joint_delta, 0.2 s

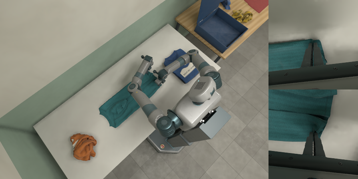R joints 48 36 -82 123 52 -93 84, 409 -131 816, 0 0 -100, 0 -100 0, 4. L joints 62 -5 -84 64 61 -84 69, 600 -132 817, 1 -1 -100, 0 -100 1, 4. Torso joints 805. Base. Camera 94 486 2425, 26 -23 -94, -67 -74 -1

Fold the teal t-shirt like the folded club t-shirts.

R502498502503504496503503 L502502501503504494497496 B500500500
